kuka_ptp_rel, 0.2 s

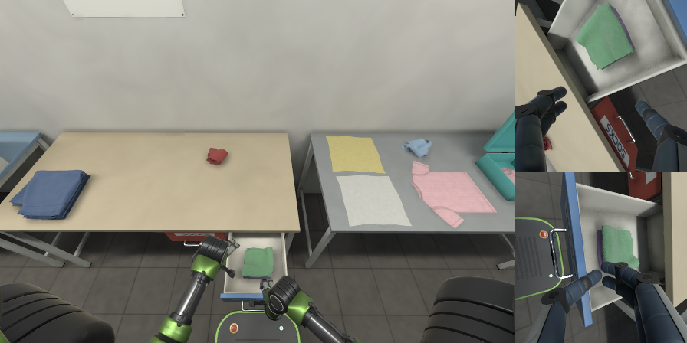R joints -47 -27 105 16 -79 37, 254 -28 807, 47 23 -85, 88 -1 48, 0, tips 0 -8 144, 12 8 145, -12 8 145. L joints -19 -19 108 -9 -99 -18, 372 125 851, 43 -23 -87, -67 57 -48, 99, tips 0 59 146, 12 -57 147, -12 -57 147. Torso joints 746. Base. Head 0 52. Camera 106 0 1746, 62 0 -78, 0 -100 0

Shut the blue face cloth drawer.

R: PTP_REL {A1 -4.22, A2 0.14, A3 -0.48, A4 -0.88, A5 0.76, A6 5.40}
R: GRIP(7.8)
L: PTP_REL {A1 -0.08, A2 0.06, A3 0.19, A4 -4.99, A5 0.84, A6 -6.36}
L: GRIP(100.3)
